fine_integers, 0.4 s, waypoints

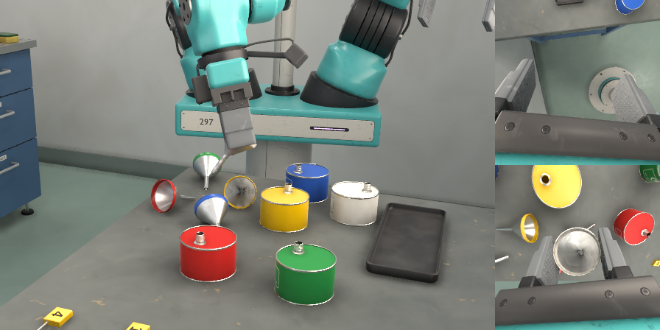R 755 -8 128, 22 25 -94, 95 18 27, 48. L 506 308 278, 44 -21 -88, -47 -88 -3, 94. Camera 1622 102 382, -94 -11 -32, -12 99 3
75508,-842,12760,19288,24053,5334,4828,50593,30843,27757,28594,-7303,7457,9400

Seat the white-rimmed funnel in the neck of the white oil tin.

71072,6448,14084,24130,22800,9914,3852,50599,30853,27752,28598,-7302,7460,9400
